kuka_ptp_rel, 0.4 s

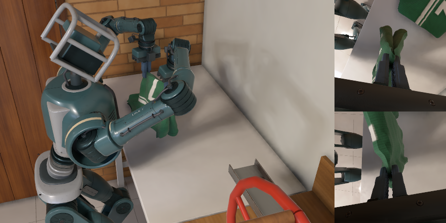R joints 124 16 -97 91 -45 79 -35, 374 46 1093, -14 28 -95, 95 31 -5, 8. L joints 122 52 -86 118 125 -106 1, 323 192 1093, -5 -1 -100, 95 32 -5, 7. Torso joints 326. Base. Camera -5 -1207 1863, 24 80 -56, 96 -29 -1

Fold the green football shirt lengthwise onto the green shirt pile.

R: PTP_REL {A1 4.33, A2 -3.02, A3 -0.37, A4 4.73, A5 1.22, A6 -6.43, A7 17.05}
R: GRIP(7.8)
L: PTP_REL {A1 -1.89, A2 5.70, A3 2.48, A4 0.08, A5 -0.15, A6 -4.89, A7 -15.01}
L: GRIP(4.2)
